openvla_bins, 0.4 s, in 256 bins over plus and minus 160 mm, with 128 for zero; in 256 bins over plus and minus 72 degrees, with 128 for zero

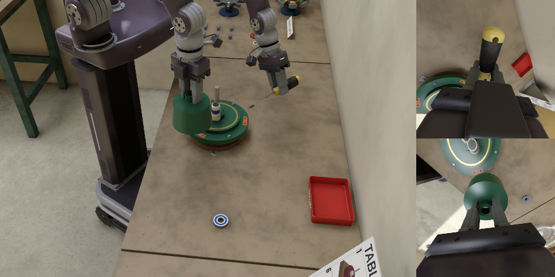R -45 -118 1153, 0 73 68, 77 43 -46, 30. L 228 -154 1344, 29 87 40, 48 22 -85, 29. Base. Camera 944, -1 -74 -67

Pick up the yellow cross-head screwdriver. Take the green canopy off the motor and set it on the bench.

103 197 125 128 128 128 1 132 120 120 128 173 129 51 128 128 128
